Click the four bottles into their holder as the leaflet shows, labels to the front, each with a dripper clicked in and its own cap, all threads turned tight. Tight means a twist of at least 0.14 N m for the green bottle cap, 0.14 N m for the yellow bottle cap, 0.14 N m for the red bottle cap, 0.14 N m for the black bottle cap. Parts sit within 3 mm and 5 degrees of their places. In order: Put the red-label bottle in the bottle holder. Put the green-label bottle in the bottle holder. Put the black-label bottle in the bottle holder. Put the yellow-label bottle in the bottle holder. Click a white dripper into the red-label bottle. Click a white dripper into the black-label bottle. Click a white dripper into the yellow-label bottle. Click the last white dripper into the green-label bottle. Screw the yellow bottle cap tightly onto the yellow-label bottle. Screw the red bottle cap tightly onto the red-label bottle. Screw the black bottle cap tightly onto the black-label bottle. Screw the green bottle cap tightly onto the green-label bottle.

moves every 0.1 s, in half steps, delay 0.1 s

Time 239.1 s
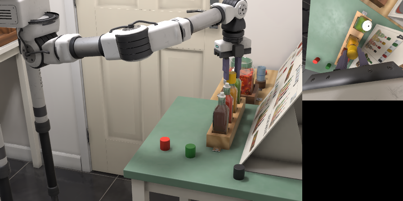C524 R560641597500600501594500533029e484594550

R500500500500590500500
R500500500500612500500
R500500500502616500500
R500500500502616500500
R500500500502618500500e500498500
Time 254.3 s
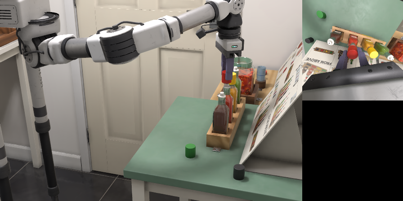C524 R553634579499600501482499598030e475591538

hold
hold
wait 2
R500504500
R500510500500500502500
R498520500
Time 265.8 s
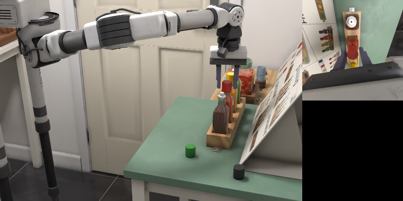C524 R553642579499600501400499504040e473582539

R500500500500382500500
R500500500500382500500
R500500500500384500500
R500500500500384500500
R500500500500384500500
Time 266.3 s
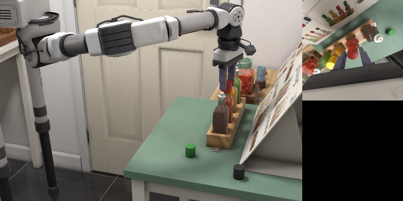C524 R553642579499600501447500415040e474587538

R500500500500382500500
R500502500500382500500
R500500500500382500500
R500500500502384500500
R500500500502392500500
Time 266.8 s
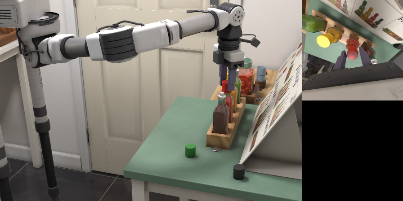C524 R553642579499600500547501412040e475590537

R500500500500430500500
R500500500500470500500
hold
R500500500500500500460
hold
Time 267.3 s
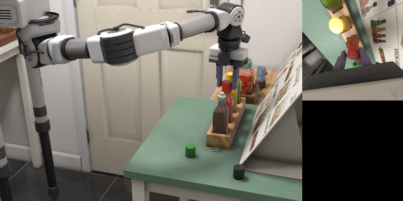C524 R554642579499600501585501447040e475592537

hold
hold
hold
hold
R500502500500508500500
R500502500500542500500
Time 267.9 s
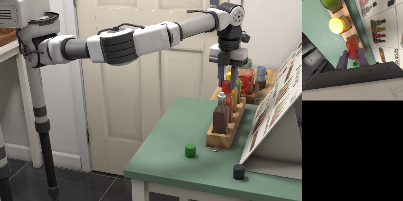C524 R554642579499600501585501447029e475592537

R500502500500580500500e496500497
R500502500500600500500
R500502500500604500500
R500502500500604500500
R500502500500604500500
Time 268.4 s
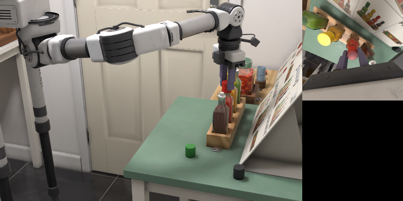C524 R554642579499600501535501406029e475591537

R500502500500604500500
R500502500498604500500
R500502500498604502500
R500502500500604502500
R500502500500604502500
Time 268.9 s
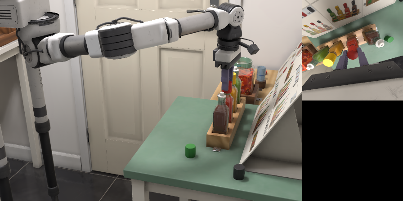C524 R554642579499600501446500416029e474588538

R500502500500604502500
R500500500500604502500
R500500500500604502500
R500500500500600502500
R500500500500594502500
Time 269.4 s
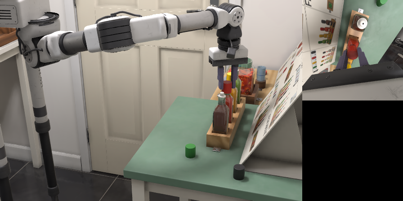C524 R553642579500600501400500493029e473583538

R500500500500582502500
R500500500500568500500
R500500500500542500500
hold
hold
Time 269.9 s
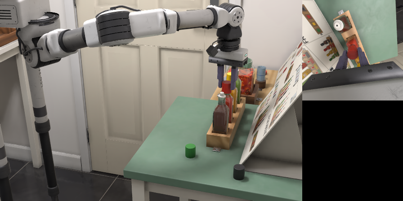C524 R553642579499600501415499553030e473580540

hold
R500500500500502500511
hold
hold
hold
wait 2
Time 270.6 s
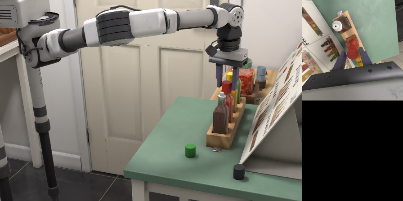C524 R553642579499600501416499555041e473580540

R500500500500474500500
R500500500500430500500
R500500500500422500460
R500502500500454500500
R500500500
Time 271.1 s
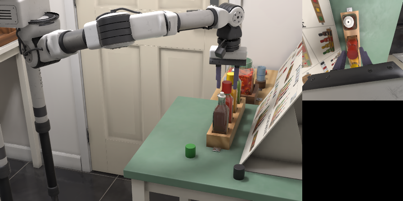C524 R553642579499600501402499518041e473582539

hold
hold
hold
R500500500500520500500
R500500500500554500500e500498500
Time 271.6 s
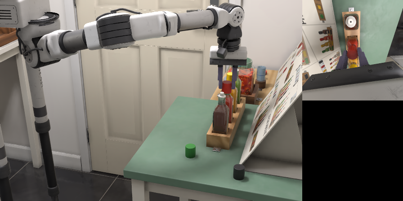C524 R553642579499600501401499517029e473582539

R500500500500576500500
R500500498500576500500
R500500500500554502500
R500500500500528500500
hold
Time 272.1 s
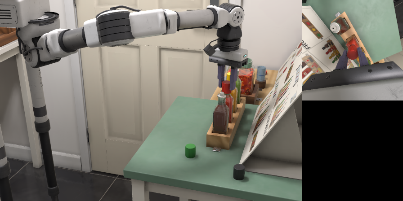C524 R553642579499600501423499563030e473580540

hold
R500502500500502500521
hold
hold
hold
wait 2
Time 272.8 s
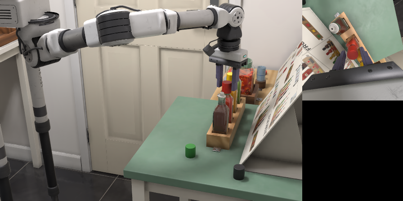C524 R553643579499600501424499565050e473580540

hold
hold
R498492498500484500500
R497482491500464500500
R493470477500438500500
R490464458500416500500
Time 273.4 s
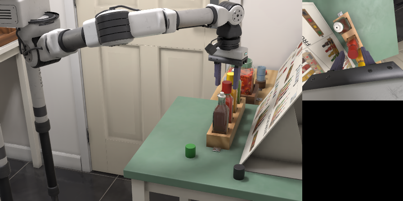C524 R553640578499600501414499551050e472580539

R485466437500404500500
R484476421500400500500
R487490413500398500500
R489504411500396500500
R495522412500396500500
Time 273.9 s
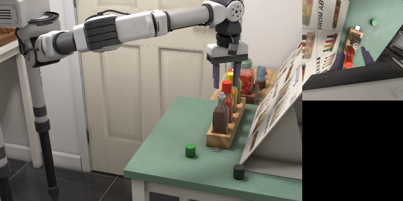C524 R550634559499600501405500468050e466581532

R501536417500398500500
R507548418500398500500
R508556418500398500500
R509560416500398498500
R509562416500396498500
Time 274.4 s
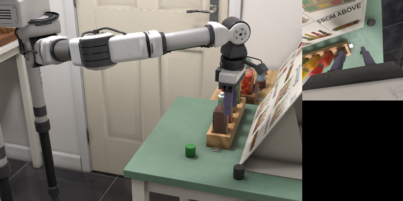C524 R550645538499600502468501405050e462591525

R509562414498396498500
R509560416498398498500
R506558424498398498500
R504558434500400500500
R503552454500412500500
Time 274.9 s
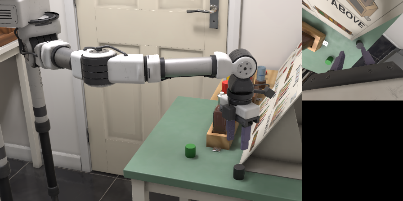C524 R552661517500600501555501417050e462602523

R502544474500428500500
R500528490498452498500
R501516496498474498500
R500506498500488500500
hold
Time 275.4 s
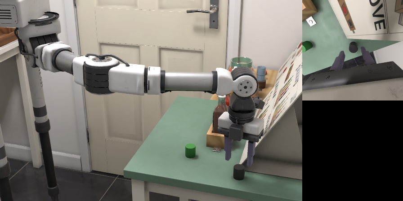C524 R552669512500600501587501451050e463607523

R500500500500500500500
R500500500
hold
hold
R500512498
R503526496
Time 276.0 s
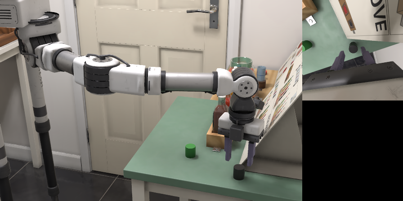C524 R553669512500600501587501451050e464607524

R503536496
R502536498
R500526500
R500516500498500500460
R500506500498500500460
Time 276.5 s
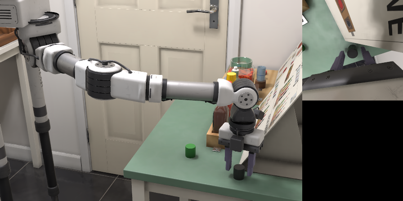C524 R553677511500600501587501451050e464611524

R500502500500500500460
hold
hold
R500500500500500500464
hold
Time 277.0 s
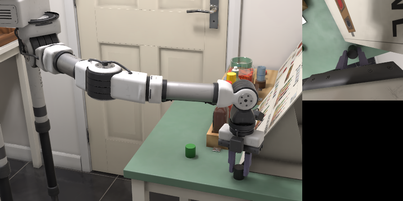C524 R553677511500600501587501451030e464611524

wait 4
R500484502500490500500
R497466506500478498500
R491438517500460498500
R485420532500444500500
R482408552500428500500
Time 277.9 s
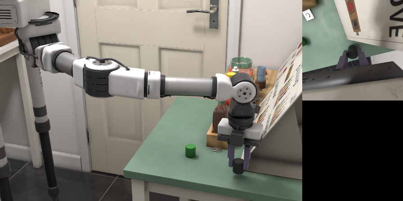C524 R552671513501600501594500465029e462608523

R478408567500418502500
R480408576500414502500
R488410581500412500500
R495414586500410500500
R498418591500408502500
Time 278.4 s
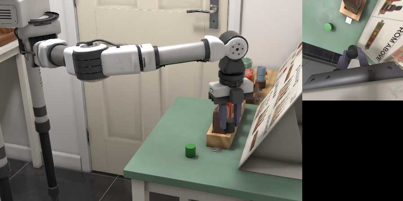C524 R548647529501600500594499535029e458596521

R500426595500406502500
R499440597500404500500
R498464589500408500500
R497488574500414500500
R496512550500428500500
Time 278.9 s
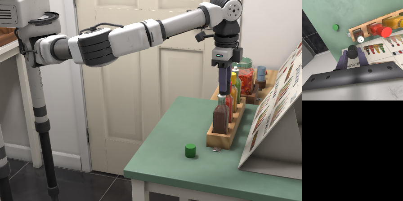C524 R547630553501600500536500593029e463588526

R497526530500442500500
R498526512500462500500
R499518504500478500500
hold
hold
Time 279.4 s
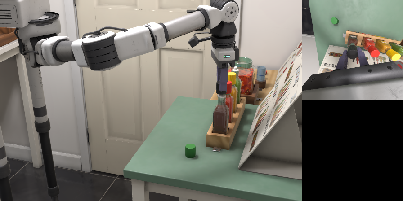C524 R547635561501600500491500600029e465592527

R500500500500500500500
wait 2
R502504500
R504510499502500502500
R504518499
R502526498
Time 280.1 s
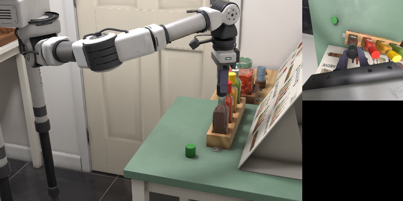C524 R547636560500600501490499600029e465592527

R500526500
R500516500
R500508500
R500508500
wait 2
R500508500500546500500
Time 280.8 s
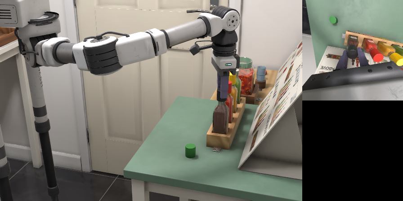C524 R547640560500600501490499600029e465595527

R500508500500590500500
R500508500500612500500
R500508500500614500500
R500508500502616500500
R500508500502616500500
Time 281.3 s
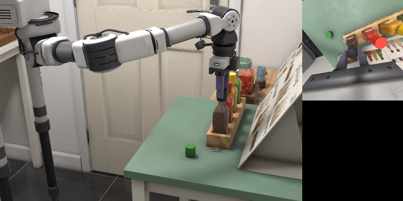C524 R547640560500600501557500582029e465593527

R502508502500614500500
R502506502502614500500
R502506502502614500500
R502506502500616500500
R502506502500616500500
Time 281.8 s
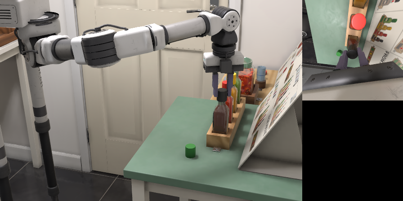C524 R547640560500600501600500496029e464589527

R502506502502614500500
R502506500502614500500
R502506502500614500500
R504506503500616500500
R504506501502616500500
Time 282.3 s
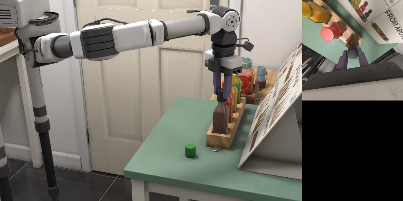C524 R547641560499600500549501413029e464585528

R504506501502614500500
R504506501500614500500
R504506501500616500500
R504506501500616498500e498492502
R504504501500616498500e498502498
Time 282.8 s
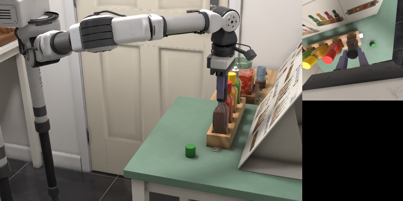C524 R547641560499600501452500412029e463580530

R504504501502614500500
R504504501500614500500e500502500
R502504498500616498500e500504498
R502504498500616498500
R502504498500614500500
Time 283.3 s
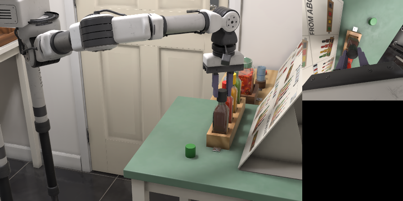C524 R547641561499600501400499494029e463580529

R502504500500614500500
R502504500500608500511
R502504500500570500500
R502504500500528500500
hold
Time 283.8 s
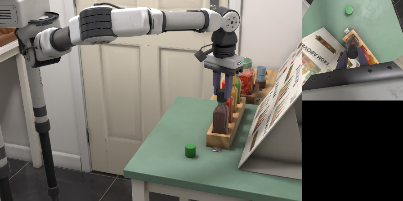C524 R547641561499600501433499574029e463575532

hold
hold
R500498500500494500500
R500500500500454500500
R500500498500412500500
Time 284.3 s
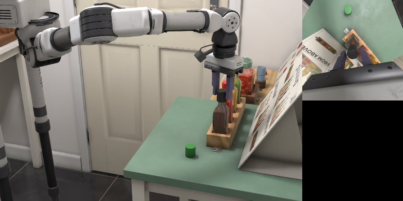C524 R547641561499600501432499573040e463576532

R500502498500388500500
R500500500500384500500
R500500500500382498500
R498500500500382498500
R498502500500382500500
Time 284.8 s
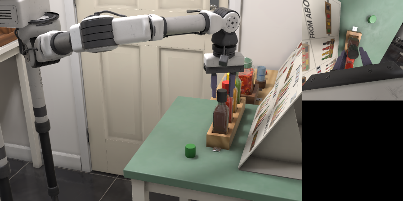C524 R547641560500600501402500482040e463581529

R500500502498384500500
R502500500498384500500e505526495
R500500500500384500500
R500502500500382500500
R500500500500382500500
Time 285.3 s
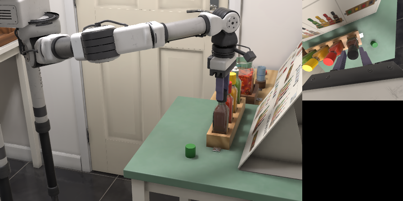C524 R547642560499600501466501406040e464587528

R500500500500382500500
R500500500500384500500
R500502500500384500500
R500500500500382498500
R500500500500382498500
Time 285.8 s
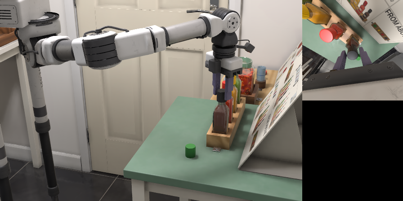C524 R547642561499600501564501423040e464591527

R500500500500384500500
R500500502500384500500
R500500500500390500500
R500500498500428500500
R500500500
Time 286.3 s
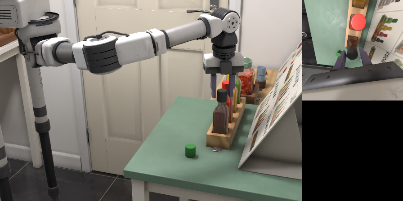C524 R547641560500600501599500512040e465594526

hold
R500500500500500500460
hold
hold
hold
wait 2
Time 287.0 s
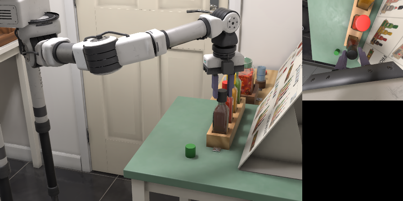C524 R547641560499600501598501518030e465594526

R502500500500508500500
R502500500500548500500
R502500500500590500500
R502500500500612500500
R502500500500618500500
